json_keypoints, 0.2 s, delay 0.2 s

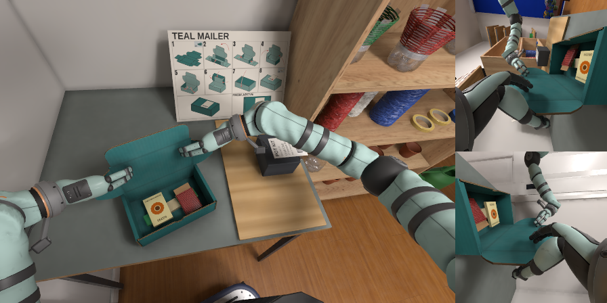R 551 -41 167, 55 42 -72, -32 91 27, 68, tips 12 -1 104, 18 79 106, 4 80 105. L 536 166 167, 60 -35 -72, 21 94 -28, 69, tips 12 2 104, 18 -79 106, 4 -80 105. Base. Camera 230 78 654, 47 -32 -82, -43 -90 11
{"right": {"points": [484.7, -90.5, 254.0, 565.4, -80.6, 155.3, 536.8, -0.8, 179.3], "thumb": [11.9, -1.0, 104.4], "index": [17.8, 79.1, 105.6], "middle": [4.0, 80.5, 105.3]}, "left": {"points": [463.8, 208.0, 253.7, 544.9, 207.8, 154.8, 526.7, 124.6, 179.9], "thumb": [11.6, 1.8, 104.1], "index": [17.7, -79.5, 105.7], "middle": [3.7, -79.8, 105.0]}, "base": [0.0, 0.0, 0.000]}

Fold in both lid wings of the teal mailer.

{"right": {"points": [472.8, -72.6, 257.0, 548.1, -79.4, 154.2, 538.6, 3.3, 178.3], "thumb": [13.1, -0.8, 104.6], "index": [17.8, 79.2, 105.6], "middle": [3.4, 78.8, 105.5]}, "left": {"points": [454.0, 187.9, 257.1, 527.5, 203.7, 153.9, 528.4, 120.3, 178.4], "thumb": [13.4, 0.3, 104.7], "index": [17.7, -79.6, 105.7], "middle": [3.4, -79.6, 105.1]}, "base": [0.1, 0.1, 0.000]}
